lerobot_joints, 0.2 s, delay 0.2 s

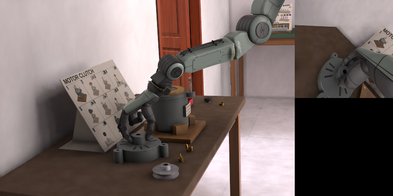R joints -62 27 54 -21 -49 37, 430 568 66, 0 0 -100, 83 56 0, 40, tips 19 26 149, 31 84 150, 8 86 149, -13 50 71. Torso joints 758. Camera -480 1599 539, 62 -75 -24, -78 -63 -7
{"j1.pos": -61.6, "j2.pos": 27.0, "j3.pos": 53.8, "j4.pos": -21.2, "j5.pos": -49.1, "j6.pos": 36.8, "grip.pos": 35, "thumb_x.pos": 19.4, "thumb_y.pos": 26.2, "thumb_z.pos": 148.7, "index_x.pos": 31.4, "index_y.pos": 84.2, "index_z.pos": 150.0, "middle_x.pos": 7.7, "middle_y.pos": 86.3, "middle_z.pos": 149.5, "ring_x.pos": -13.3, "ring_y.pos": 49.8, "ring_z.pos": 70.7, "t1.pos": 757.6}

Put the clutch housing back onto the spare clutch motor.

{"j1.pos": -61.4, "j2.pos": 24.8, "j3.pos": 65.0, "j4.pos": -18.8, "j5.pos": -57.3, "j6.pos": 32.6, "grip.pos": 22, "thumb_x.pos": 22.5, "thumb_y.pos": 60.2, "thumb_z.pos": 138.9, "index_x.pos": 29.0, "index_y.pos": 66.9, "index_z.pos": 145.6, "middle_x.pos": 7.0, "middle_y.pos": 71.2, "middle_z.pos": 144.8, "ring_x.pos": -13.3, "ring_y.pos": 50.8, "ring_z.pos": 67.7, "t1.pos": 757.8}
